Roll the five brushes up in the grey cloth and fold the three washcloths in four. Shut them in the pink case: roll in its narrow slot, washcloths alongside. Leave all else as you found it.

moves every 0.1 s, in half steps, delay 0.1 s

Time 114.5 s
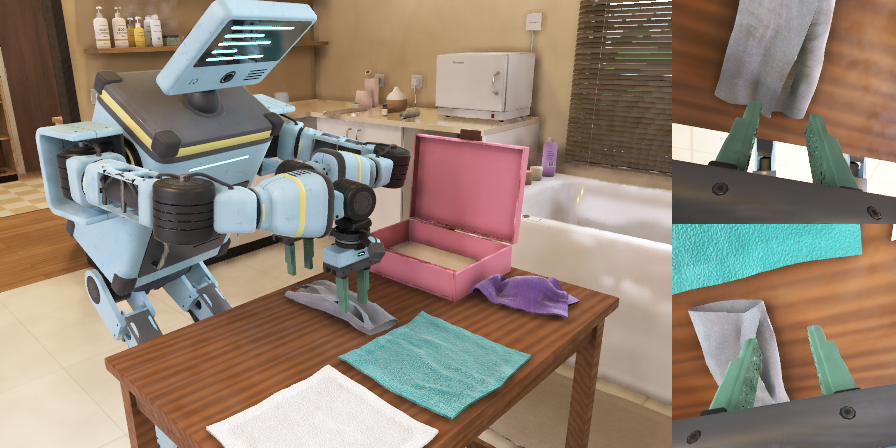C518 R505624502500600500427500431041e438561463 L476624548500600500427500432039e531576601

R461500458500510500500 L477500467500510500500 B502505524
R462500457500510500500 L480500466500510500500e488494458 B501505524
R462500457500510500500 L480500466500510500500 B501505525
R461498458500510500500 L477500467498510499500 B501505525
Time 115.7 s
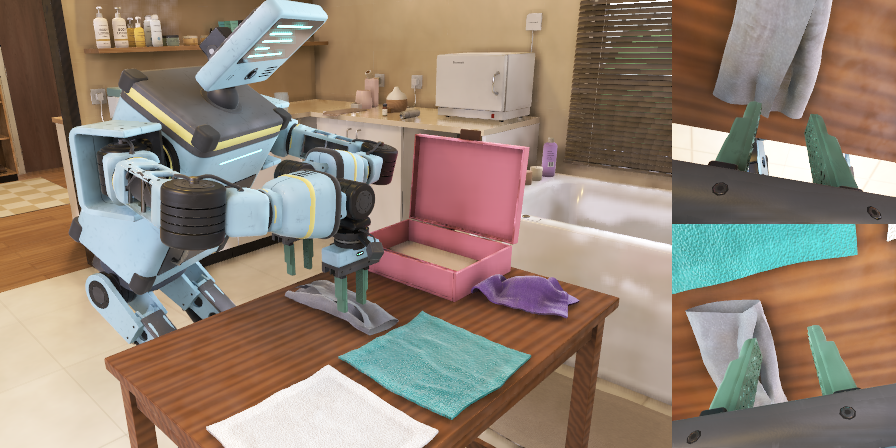C518 R504624502500600500427500432041e444560454 L476624547500600500427500432039e523576607

R471498468500508500500 L482498473498508499500 B501504519
R473500469500508500500 L484500477498506499500 B501504518
R475500473500506500500 L486500478500506500500 B501504517
R477500474500506500500 L488500479500506500500 B501503515
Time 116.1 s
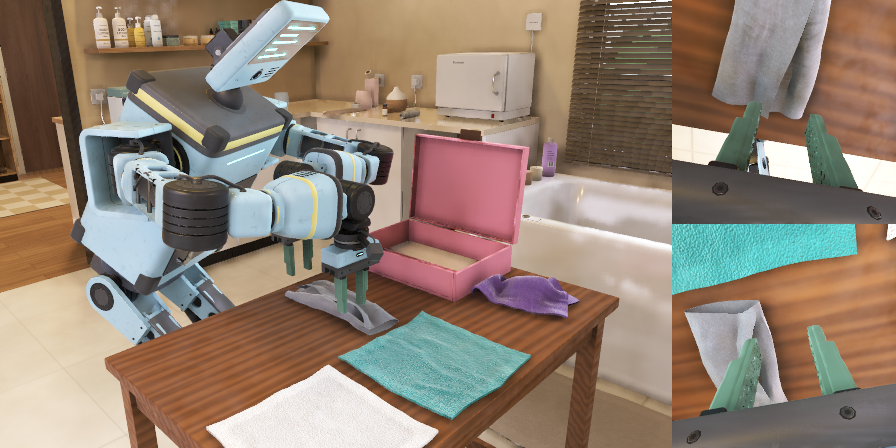C518 R504624502500600500427500432041e445560452 L476624547500600500427500432039e521576609

R478500475500506500500 L488500482500506500500 B501503513
R482500477 L490500483500506500500 B501502512
R484500481499504502500 L491500484 B501502511
R487500486499504502500 L492500487500502500500 B500502509
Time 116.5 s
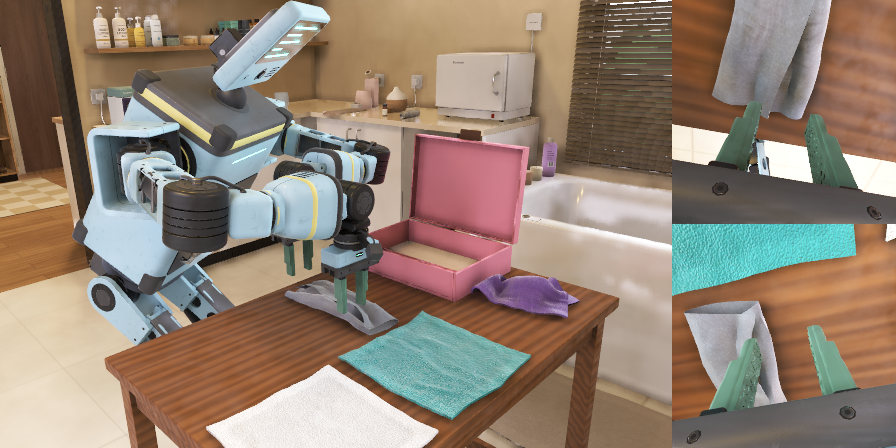C518 R504624501501600500427500432041e445560451 L476624547500600500427500432039e519576611

R489500488500504500500 L494500491500504500500 B500502507
R491500492 L495500494 B500501505
R495500494 L496500495 B500501504
hold
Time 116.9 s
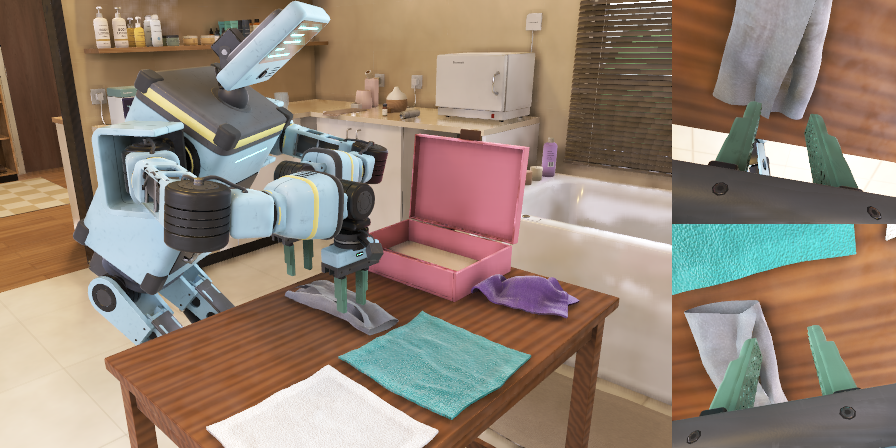C518 R504624502500600500427500432041e446560451 L476624547500600500427500432039e518576611

R498500499
hold
hold
hold
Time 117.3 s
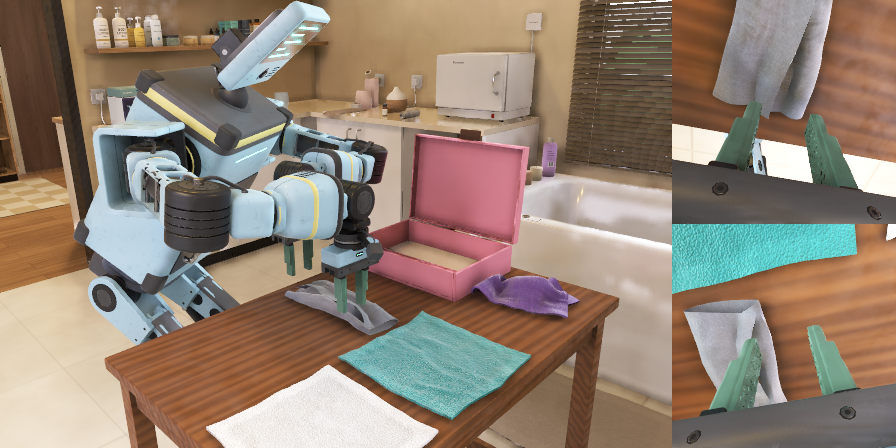C518 R504624502500600500427500432041e446560451 L476624547500600500427500432039e518576612

hold
R508500510 L502502504
R515502520 L504504508
R522506528 L506510512
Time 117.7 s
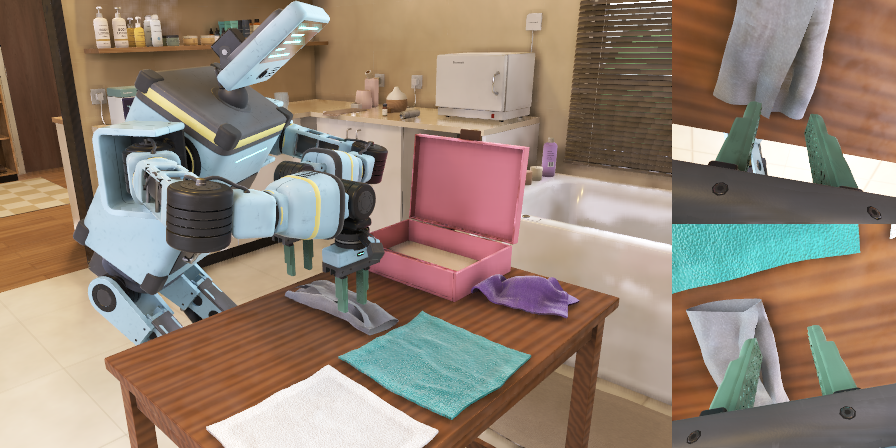C518 R505624503500600500427500432041e447560451 L476624548500600500427500432039e518576612

R523510530500498500500 L508514513500498500497
R522514528 L508516513
R518518523 L505518511
R511522515 L503522507499500502500
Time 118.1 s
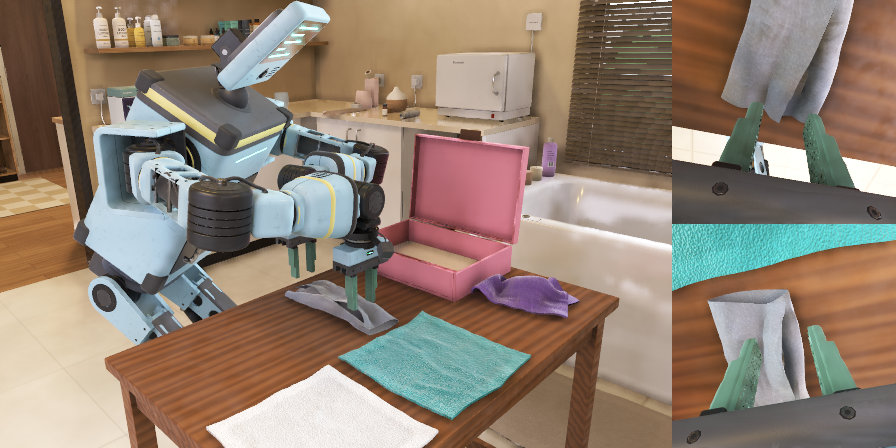C518 R509626509500600500428500431041e453561456 L478627551500600500427500431036e519577615

R508526510500498500500 L503526502
R507532505 L503530502
R505536503 L502532501
R502532501 L500528500
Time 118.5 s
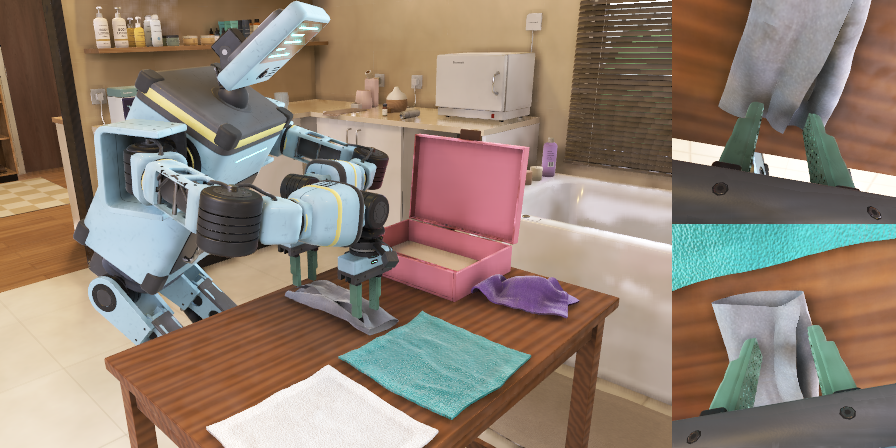C518 R511633511500600500428500431041e456564458 L478633551499600500428500431036e518581617

R500522500 L500518500
L500508500
R500502500500500500497
R500500500500500500508
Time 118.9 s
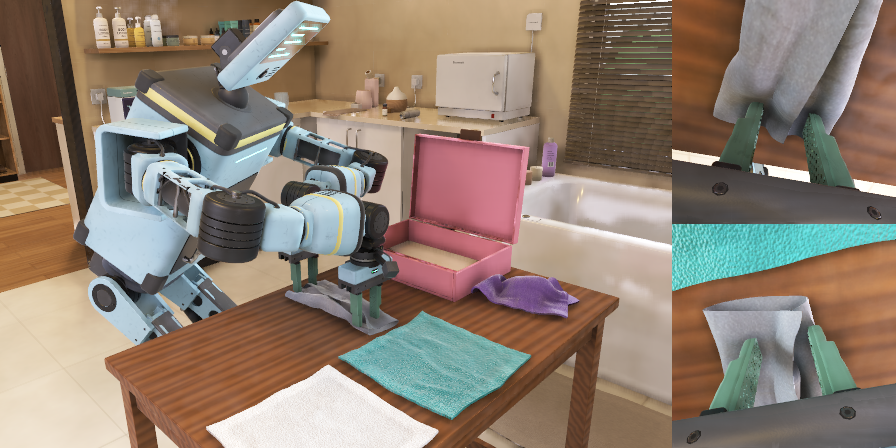C518 R511637511500600500428500430041e456567459 L478636551500600500428500431036e518583618

R500500500500500500490
hold
R500500500500500500504
hold
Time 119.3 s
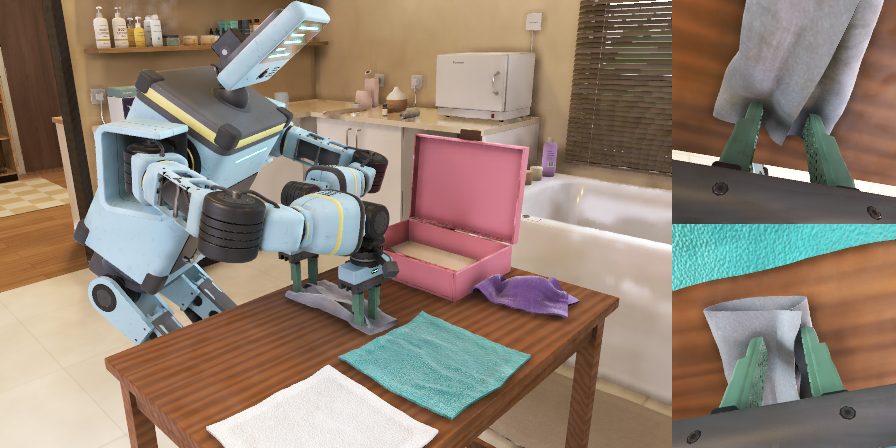C518 R511637511500600500428500430030e456567459 L478636551500600500428500431036e518583618

hold
hold
R498502499500500500490 L498502499500498500490
R498504496500500500490 L497504498500498500490
R496502495500500500490 L495504497500500500490
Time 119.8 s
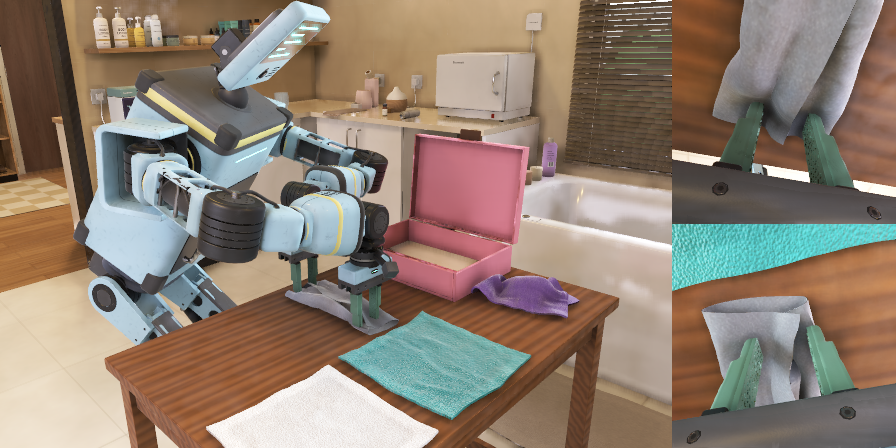C518 R511637511500600500428500430033e456567458 L478637551500600500428500430028e518583617

R496500495500500500490 L496502495500500500490
R497500498500500500490 L496500495
R497500498500500500490 L497500498500500500492
R495500497500500500490 L497500498500500500492
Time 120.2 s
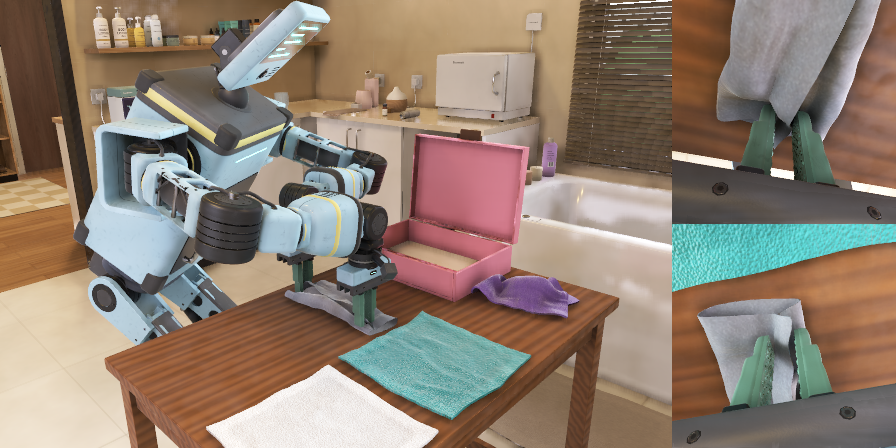C518 R510637510500600500428500430019e455567458 L477637550500600500428500431009e517583616

R495500497500500500492 L495500497500500500495
R495500497 L495500497
R496500495500500500495 L497500498
hold
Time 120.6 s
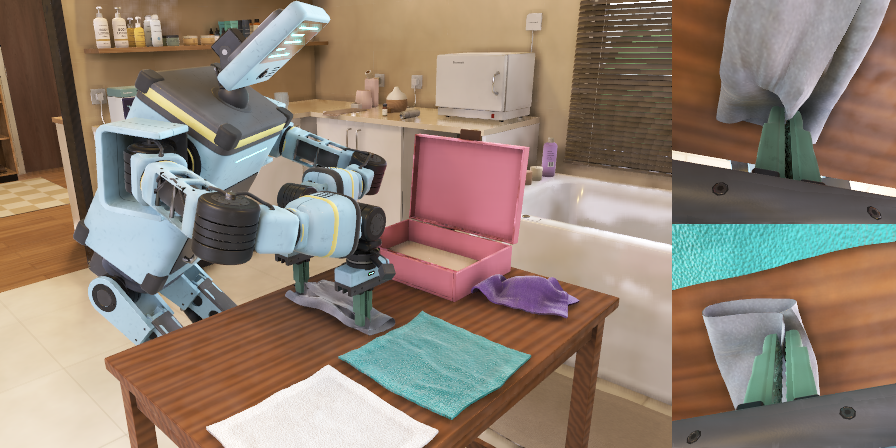C518 R509637509500600500428500430002e455567457 L476637550500600500428500431002e517583615

hold
hold
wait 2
R500494500 L498494499
R502488501 L498488499
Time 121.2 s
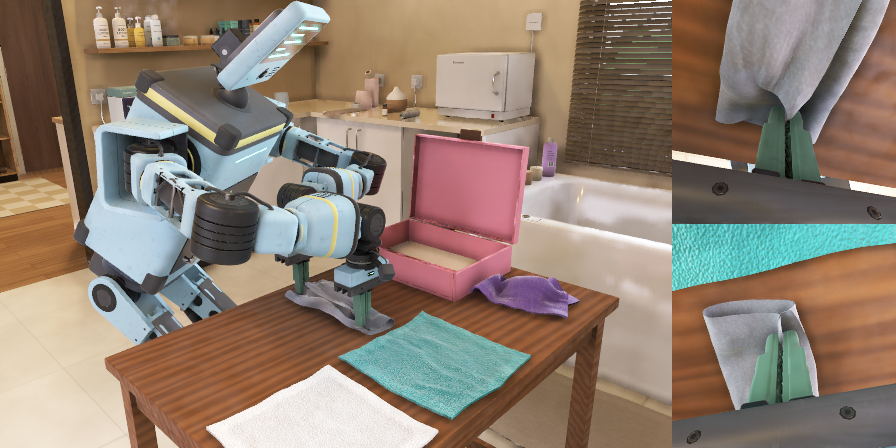C518 R509637509500600500428500430002e454567457 L476637549500600500428500431002e517584615

R502482501 L500482500
R501480503 L501480498
R500478500 L498478496
R498478499e496480495 L493478495
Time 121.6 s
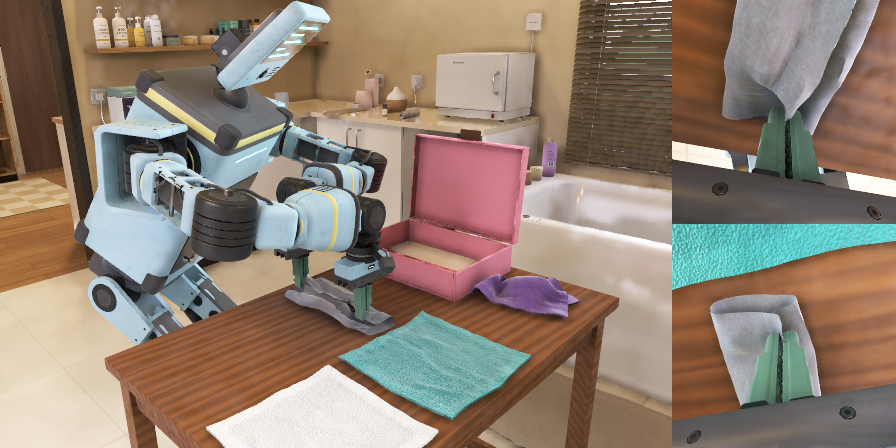C518 R510633509500600500428500430002e454565457 L476633549500600500428500431002e517582615

R495478497e493480493 L492478494
R493480495 L491480492
R493486493 L489486488
R492492490 L487492486
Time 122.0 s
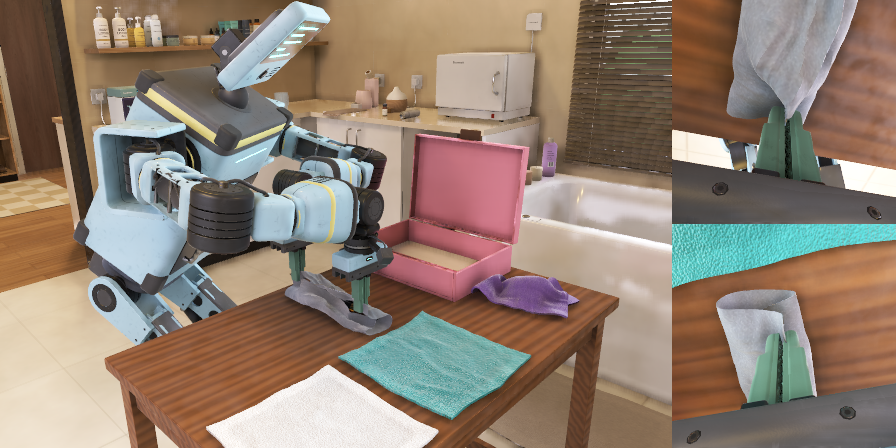C518 R508628508500600500428500430002e453562456 L474629548500600500428500431002e517580612

R490496490 L487496486e494490484
R490498490 L488498489
R491500492 L490498490
R493502493 L491500492
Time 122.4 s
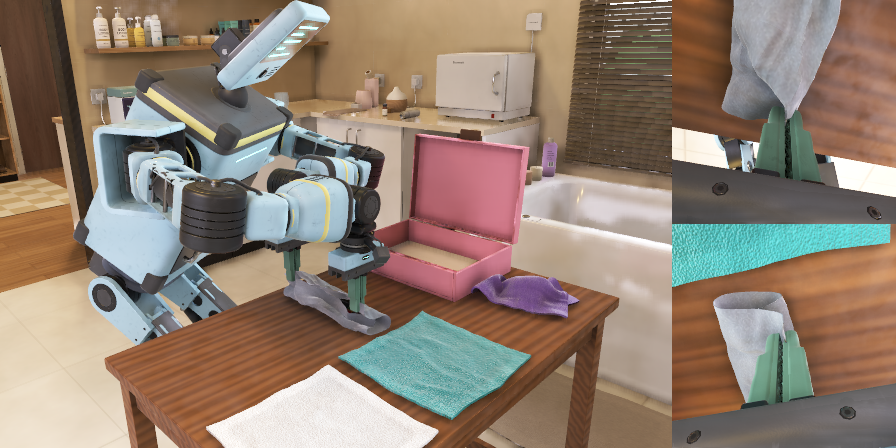C518 R506628506500600500428500430002e451561454 L472628545500600500428500431002e515578609

R495500497
hold
hold
hold
hold
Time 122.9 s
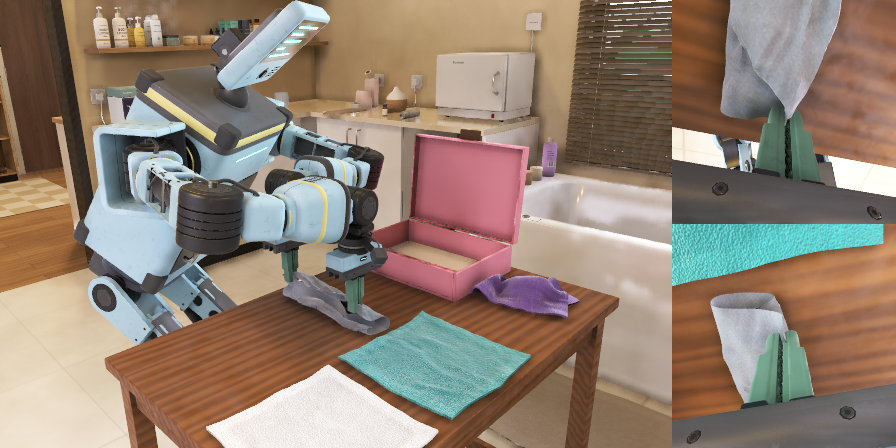C518 R506628506500600500428500430002e450561453 L471628544500600500428500431002e515578607

R505498503 L504500505
R510496510 L510502510
R517494514 L517504514
R519494518 L521506519
R521494519499500502500 L521506522499500502500
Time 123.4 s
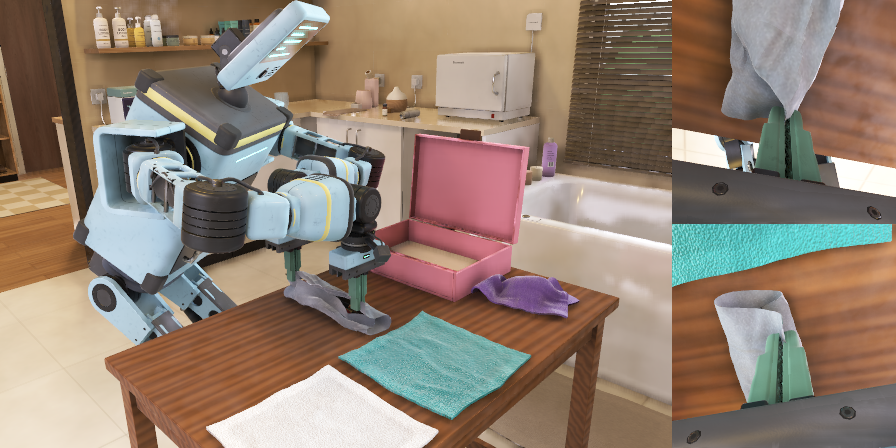C518 R508627507500600500428500430002e452561455 L473628546500600500428500430002e516579610

R522496520498500503500 L521506522496500502500
R521496522495500504500 L521506519495500504500
R520498521494500505500 L521506519494500505500
R521498519493500507500 L519508518494500508500
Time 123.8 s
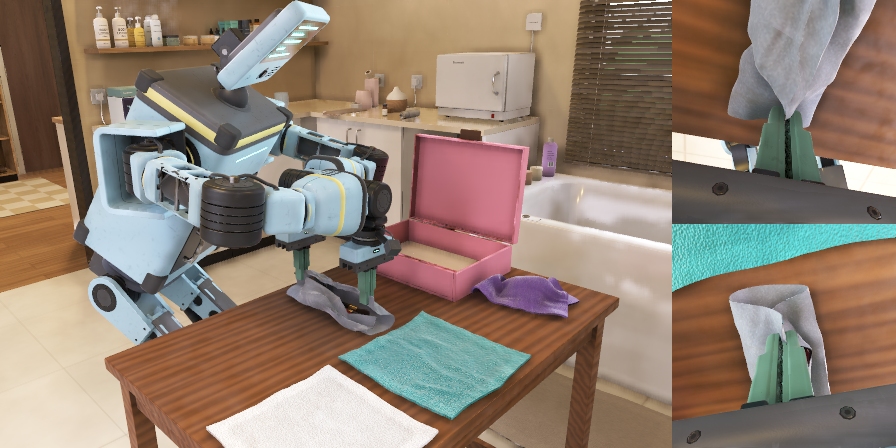C518 R512626512498600498428497431002e458561459 L477629550498600498428497431002e519580617

R521500519493500507500 L519508518494500508500
R517502517494500505500 L516508516493500507500
R514504515494500505500 L513508514494500505500
R512504511 L510506510495500504500
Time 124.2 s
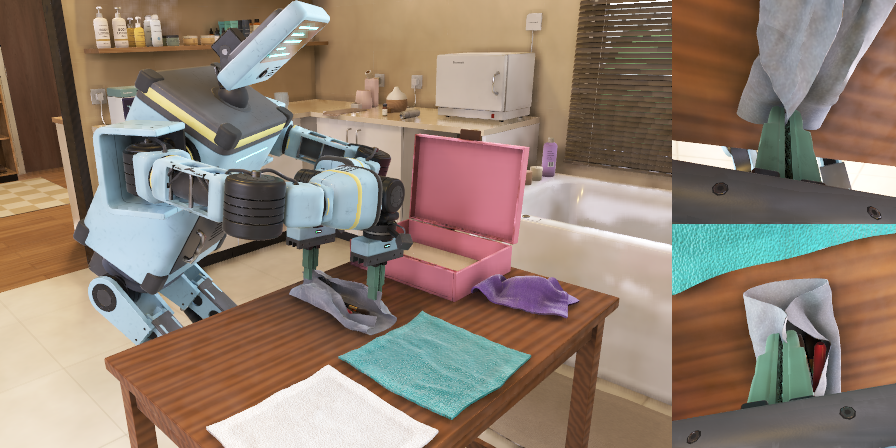C518 R516626516493599493428490431002e466561466 L481631554492599493428489431002e521582627

R509504508498500503500 L508504506498500503500
R505502503 L505504503
R502502501499500502500
hold
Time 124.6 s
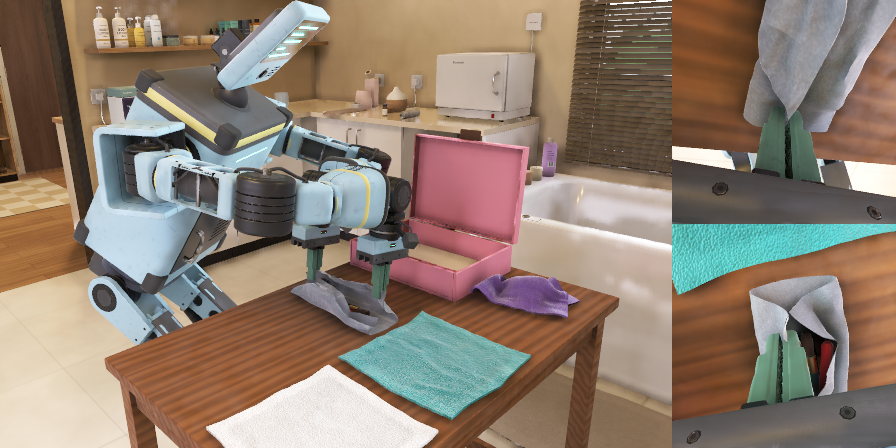C518 R518627518490599491429487431002e469561469 L483632556490599491429486431002e521584631

hold
hold
hold
L500500500500500500510
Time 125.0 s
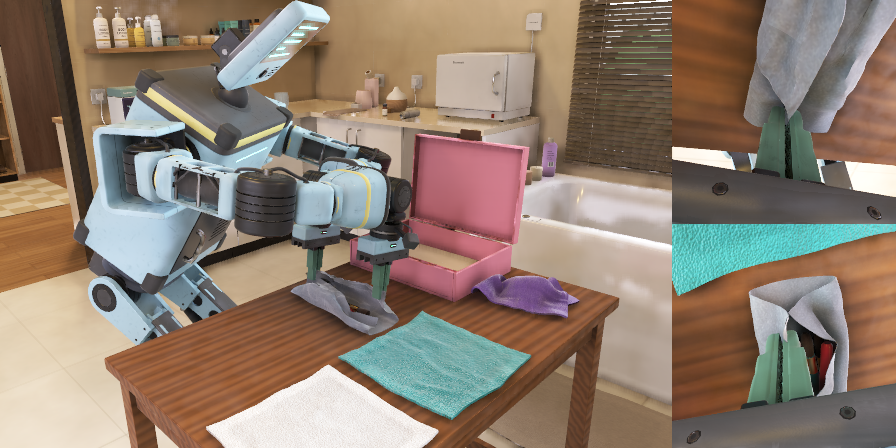C518 R518627518490599490429486431002e469561470 L483632556490599491429486431002e521584631

R503500502 L500500500500500500505
R507502505 L500500500500500500504
R510504510 L502500501
R513506514 L503502502500500500503
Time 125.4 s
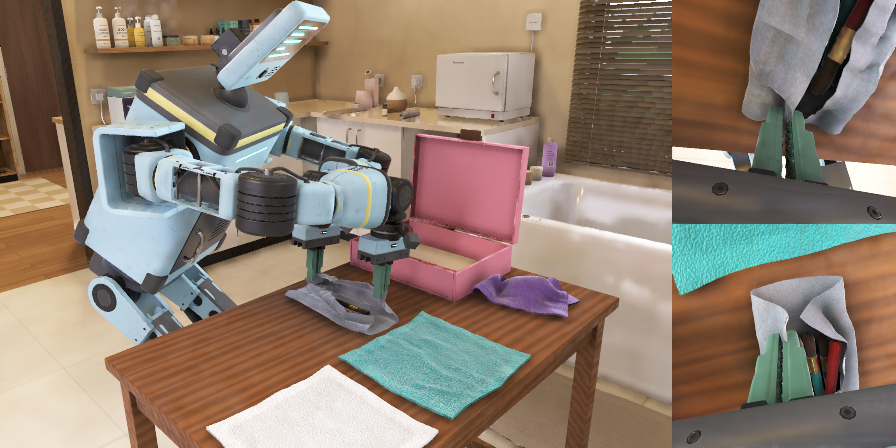C518 R519627518490599490429486431002e470561471 L483632556490599491429486431013e521584631

R516510516 L507504507
R517512517 L509506511
R519514518 L514508515
R519516518 L517510514
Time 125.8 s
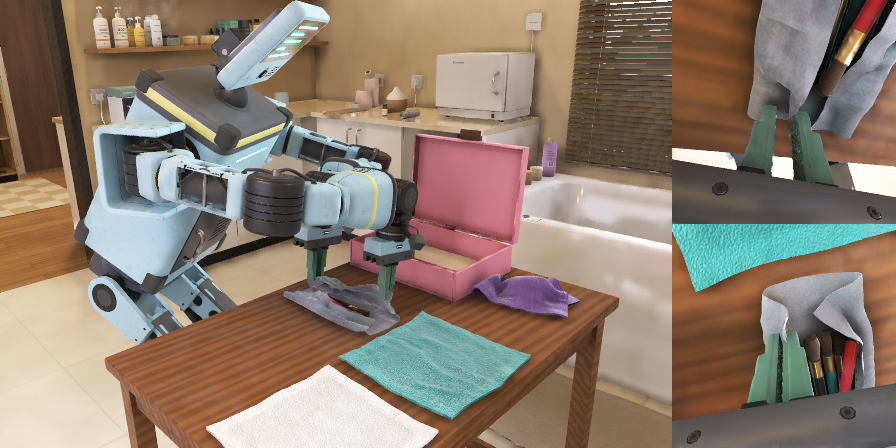C518 R522629522490599490429486431002e472563474 L484633557490599491429486431015e521584633

R519518518501500498500 L517512514
R517520517502500497500 L516514516502500497503
R517522514502500497500 L516512516
R517522514502500497500 L516510516502500497504
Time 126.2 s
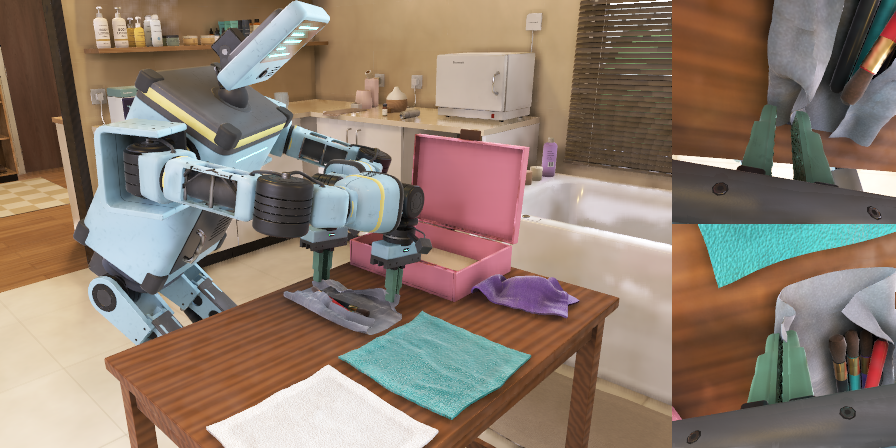C518 R526633525491599491429487431002e475565478 L488636561491599491429487431016e522585637

R516518516503500495500 L516506516503500495500
R513516514505500496500 L514504515505500496500
R510512510505500496500 L514502512505500496500
R509508508502500497500 L512502508
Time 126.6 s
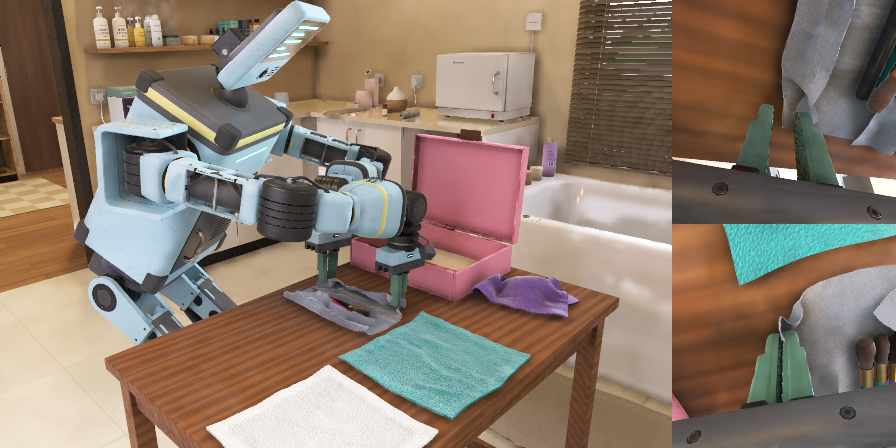C518 R529637528493600494428491431002e477568481 L491637564494600494428491431020e522584639

L507500505
R502502501
hold
L498500499
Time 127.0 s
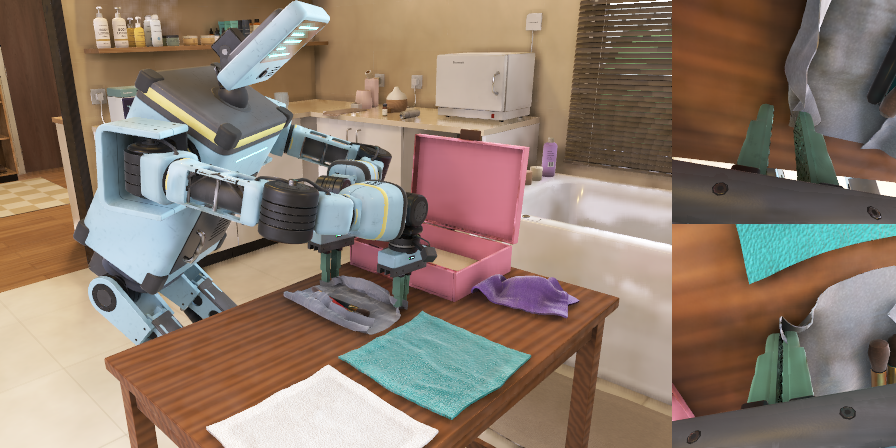C518 R531638530495600495428493431002e477568481 L493637565495600495428493431020e522584640

hold
hold
R500500500500500500510 L500500500500500500503
R500500500500500500507
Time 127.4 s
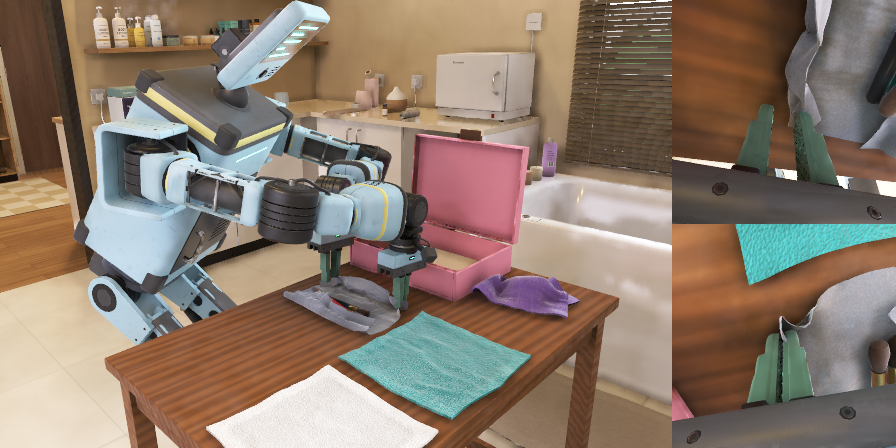C518 R531638530495600495428493431002e477569481 L493637565495600495428493431020e522584640

hold
hold
R502498501500500500513 L500498500
L502496501
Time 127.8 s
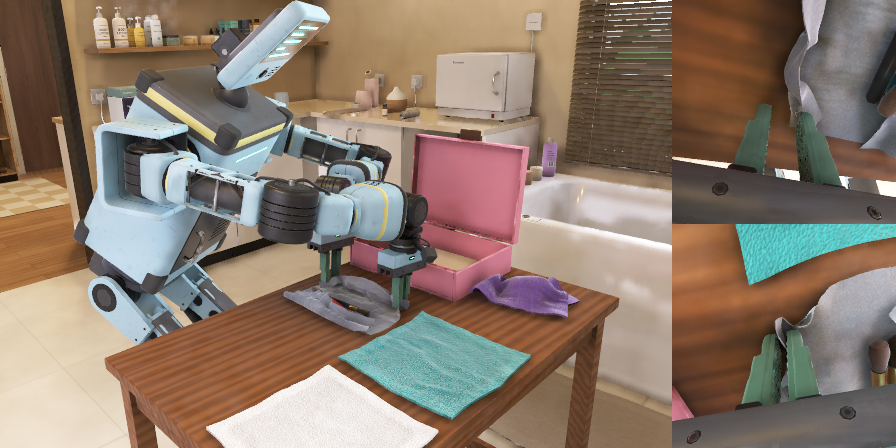C518 R531638530495600495428493431007e477569481 L493637565495600495428493431023e522584640

R500494500501500498511 L502494501501500498506
R498480499 L500482500e506482495
R497460498502500497505 L500464500502500497507
R493454495505500496500 L500458500503500495500
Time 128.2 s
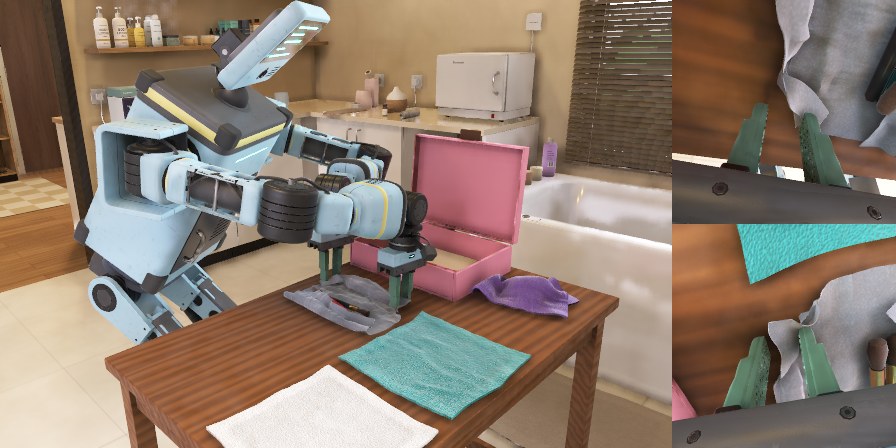C518 R531636530495600495428494431026e477568481 L493635565495600495428493431029e523582640

R491458492 L500464500505500496500
R486468485502500497500 L498474499
R479476481502500497505e478480468 L498480499501500498500
R474480475 L498484499501502498500
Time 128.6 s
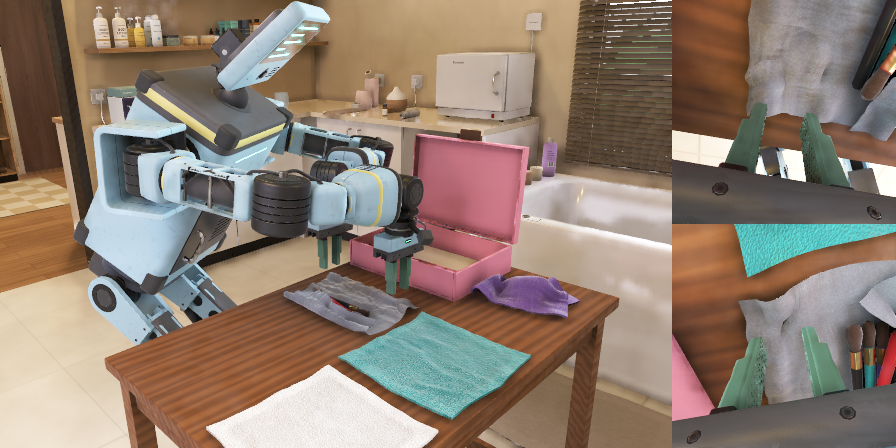C518 R529627528498600498428497431031e474564476 L493628565498600498428497430030e524577637

R468482468 L498486499502500497500
R465486466503500499500 L498490499
R465490466503500499503 L498492499503500499500
R471494472
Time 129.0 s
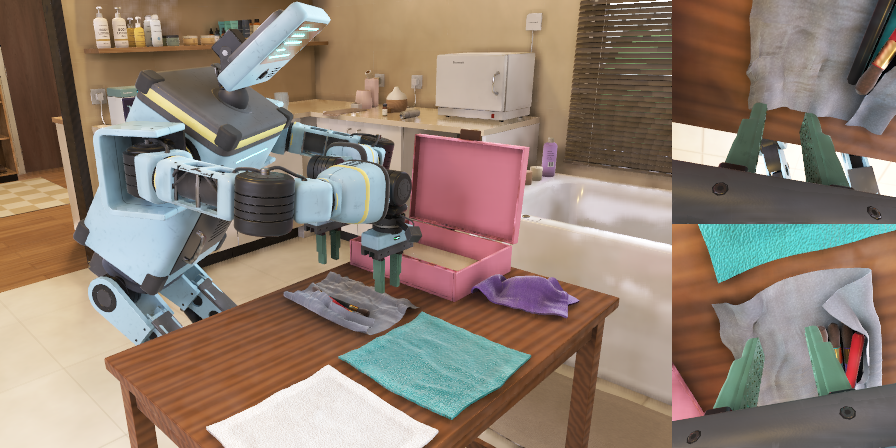C518 R522623521499600499428499431036e467561468 L492625565500600499428499430030e524575636

R476498479500500500500
R485500487
hold
hold
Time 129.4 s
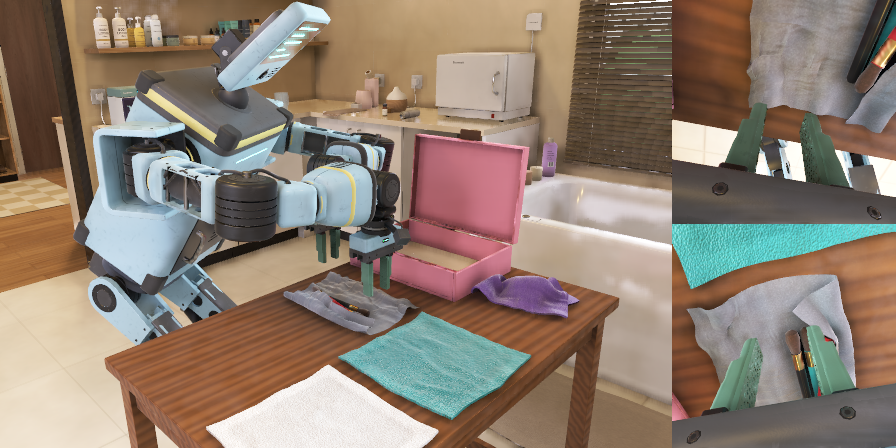C518 R517623516500600500428500431039e462560462 L492624565499600500428499431030e524575635

R498500499500500500500 L488500489500500500503
R495502494 L474500477500500500504
R492506490 L462500467
R490508490 L459500462
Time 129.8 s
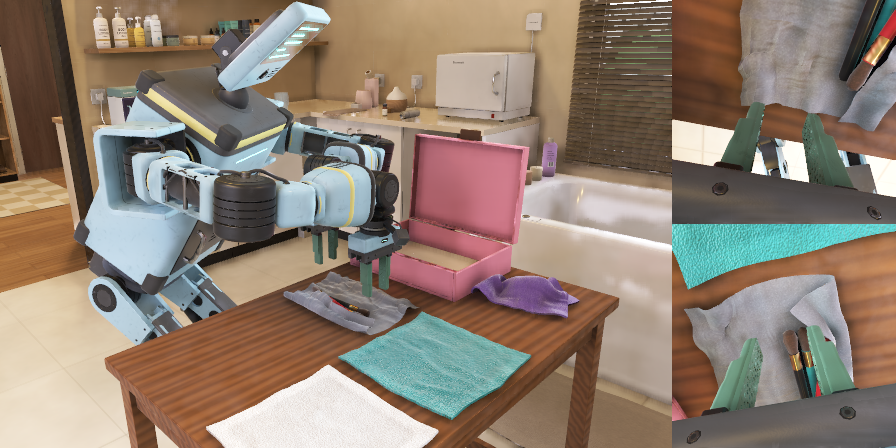C518 R516623516500600500428500431039e461560462 L490624563499600500428499431034e524575632

R490510490 L459500462
R490516490 L461502465
R491526489 L464520468
R491534489 L469538471500500500503e482514463
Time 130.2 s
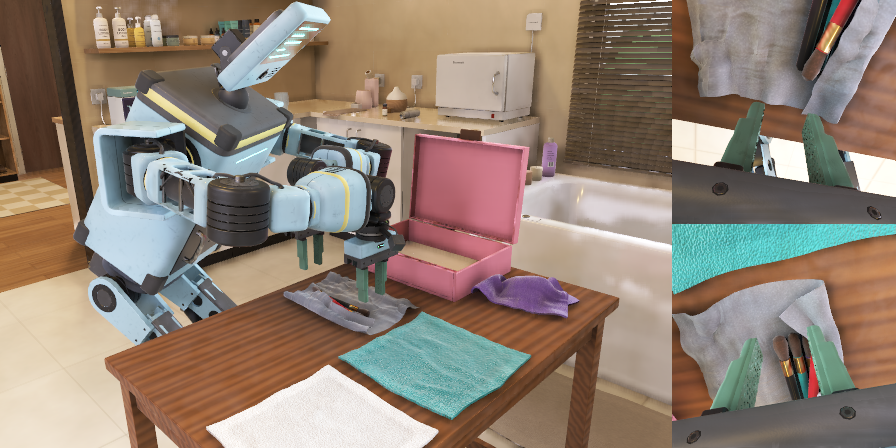C518 R514625514500600500428500431039e459562460 L481624555500600500428500431034e521576620

R493542493 L479550481
R497546498 L490552490
R500542500 L497544498
R500530500 L500530500
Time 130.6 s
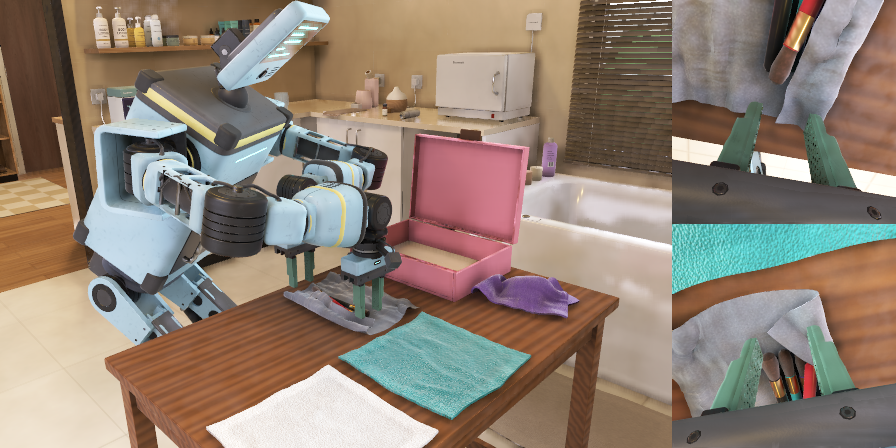C518 R513634512500600500428500431039e458566459 L476634550500600500428500431037e518581615

R500516500 L500516500
hold
hold
hold
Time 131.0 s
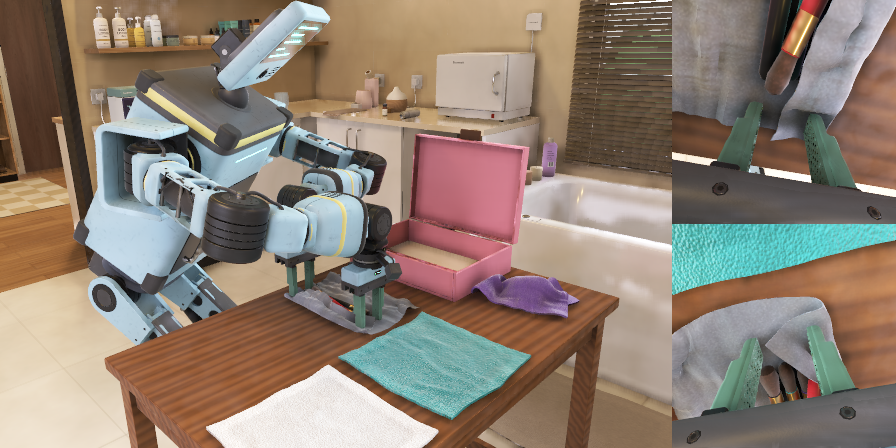C518 R513638512500600500428500431039e458568460 L476638550500600500428500431037e517583615

R498500499500500500492 L498500499500500500492
R497500498500500500484 L497500498500500500484
R495500497 L497500498
R497500498500500500490 L498500496500500500477
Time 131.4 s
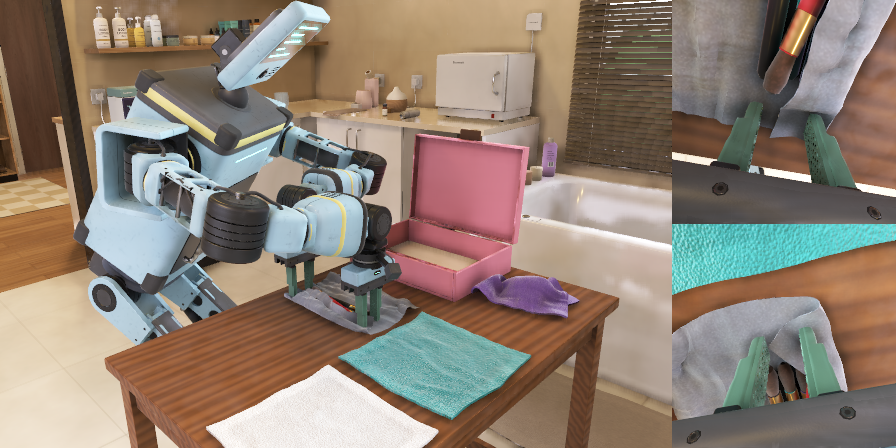C518 R513638512500600500428500431023e458568459 L476638550500600500428500431037e517583615

R498500496500500500490 L498500496
R498500496500500500493 L495500497500500500469
R495500497500500500493 L495500497
R495500497 L497500498
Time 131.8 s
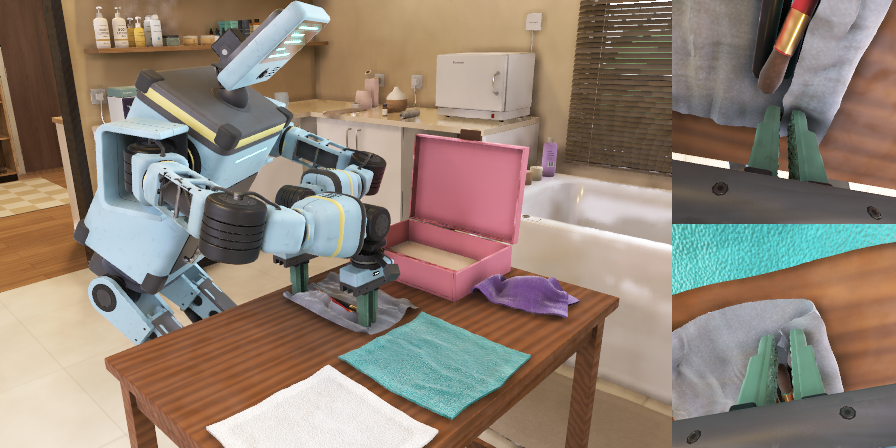C518 R512638511500600500428500431005e457568459 L475638549500600500428500431002e516583614

R497500498500500500495 L498500496
R498500496 L498500496
hold
hold
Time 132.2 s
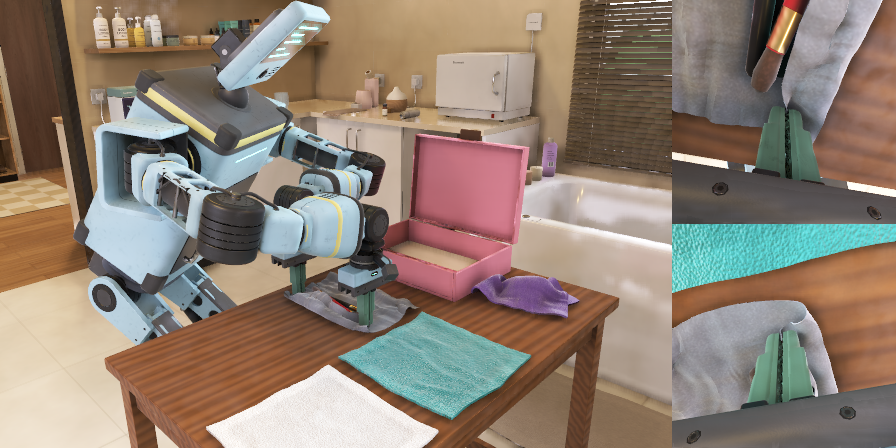C518 R511638511500600500428500431002e456568458 L475638548500600500428500431002e516583613

hold
hold
hold
R498494499 L498496499
R497490498 L498490499
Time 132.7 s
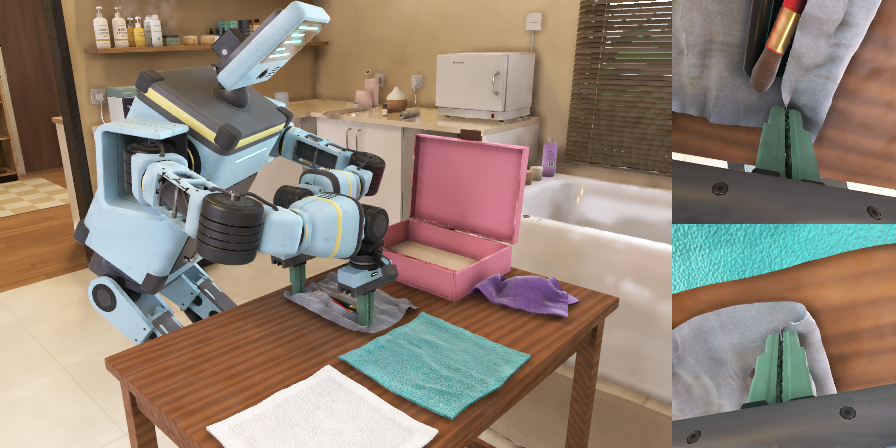C518 R511638510500600500428500431002e456568458 L474638548500600500428500431002e516583613

R495484494 L498484499
R496482492 L497480501
R499480494 L497478501
R501480496 L499480502
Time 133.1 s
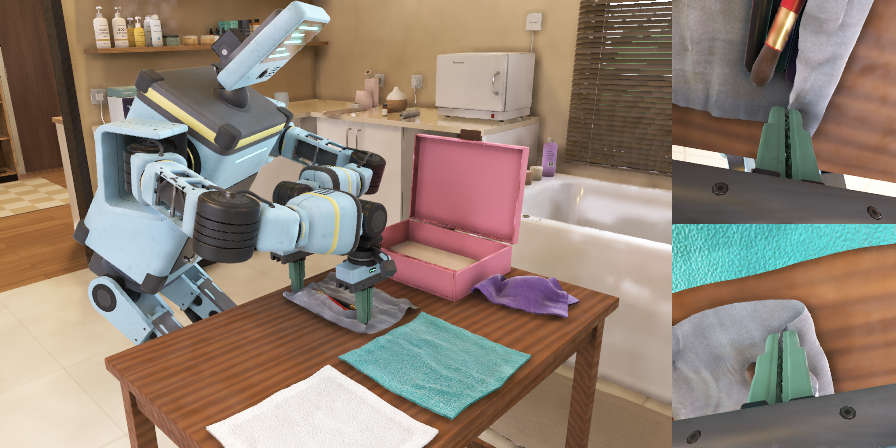C518 R510635509500600500428500431002e455566457 L474635548500600500428500431002e516582613

R501478496 L501480503
R501480498 L502480504
R503484499 L503484502
R503488499e503490502 L503490502
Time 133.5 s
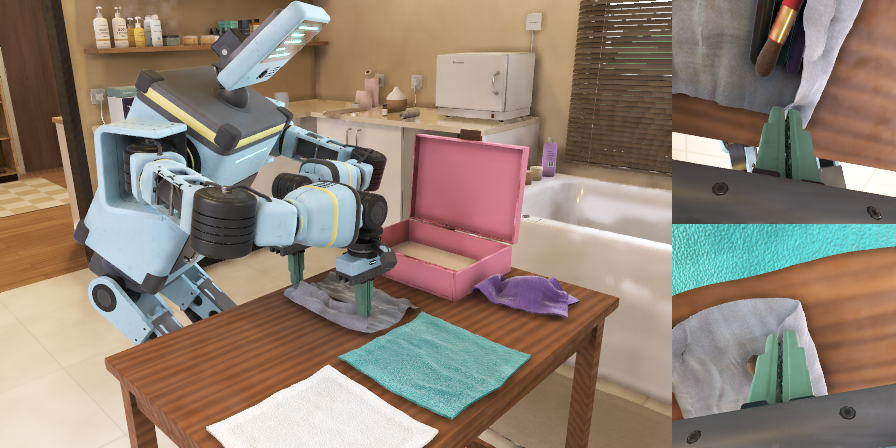C518 R510630508500600500428500431002e454564456 L474630549500600500428500431002e517580613

Re502492501 L502494501
hold
hold
hold
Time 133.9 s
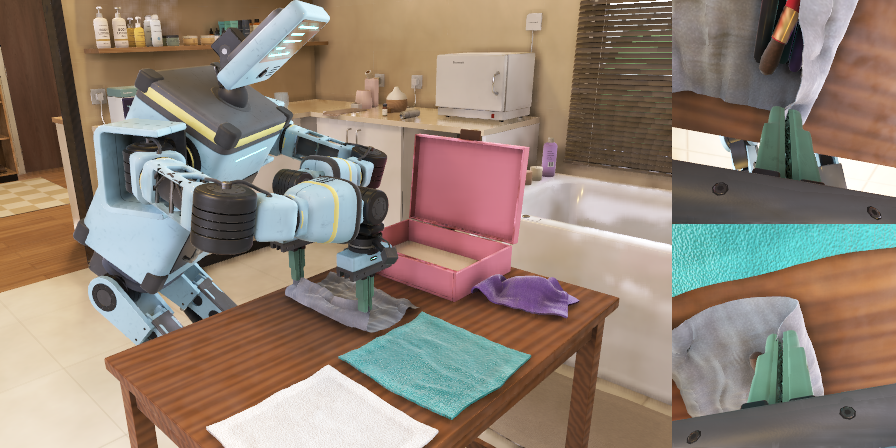C518 R511629508500600500428500431002e454563457 L474629549500600500428500431002e517579613

R500496493 L498496499
R500492486 L497492498
R505488482 L494490498
R509488484 L496488499
